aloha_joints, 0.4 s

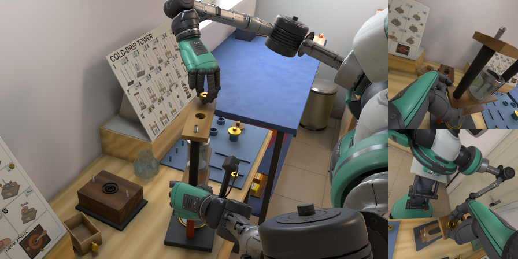R joints 108 17 -81 63 134 -108 -86, 454 -18 1160, 0 0 -100, -83 55 0, 18, tips 15 31 125, 24 66 126, 6 63 126, -10 41 66, -22 40 59. L joints -31 120 5 141 149 31 17, 419 117 983, 21 -82 -53, -97 -25 0, 35, tips 15 -12 124, 15 -78 125, 6 -45 62, -10 -43 56, -22 -42 51. Torso joints 270. Base. Camera 186 704 1565, 31 -78 -55, -92 -40 4
[-0.548, 2.093, 0.094, 2.454, 2.594, 0.543, 0.291, 0.36, 0.015, -0.012, 0.124, 0.015, -0.078, 0.125, 0.006, -0.045, 0.062, -0.010, -0.043, 0.056, -0.022, -0.042, 0.051, 1.885, 0.292, -1.405, 1.103, 2.334, -1.889, -1.503, 0.19, 0.015, 0.031, 0.125, 0.024, 0.066, 0.126, 0.006, 0.063, 0.126, -0.010, 0.041, 0.066, -0.022, 0.040, 0.059, 0.270, 0.000, 0.000, 0.000]

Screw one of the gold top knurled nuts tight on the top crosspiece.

[-0.550, 2.093, 0.096, 2.453, 2.594, 0.543, 0.291, 0.20, 0.016, -0.045, 0.117, 0.018, -0.046, 0.117, 0.006, -0.045, 0.062, -0.010, -0.043, 0.056, -0.022, -0.042, 0.051, 1.905, 0.491, -1.434, 1.365, 2.312, -1.560, -1.075, 0.02, 0.016, 0.039, 0.122, 0.023, 0.057, 0.124, 0.006, 0.059, 0.124, -0.010, 0.041, 0.062, -0.020, 0.040, 0.056, 0.270, 0.000, 0.000, 0.000]
